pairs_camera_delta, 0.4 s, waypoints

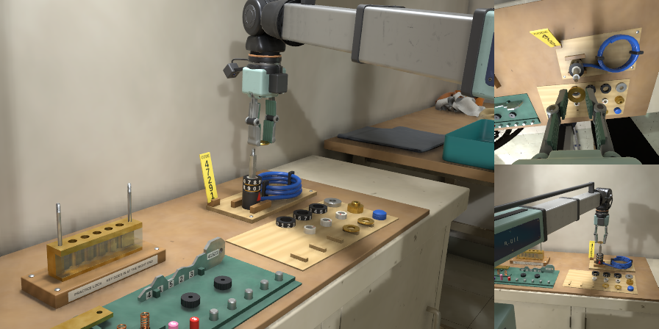R 29 -56 1139, -3 96 27, 69 -17 71, 31. Base. Camera 412, 4 -96 -27

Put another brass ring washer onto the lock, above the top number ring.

position x=-15 y=-1 z=+15 rotation rx=+0.1 ry=-0.1 rz=+0.1 grip=-9
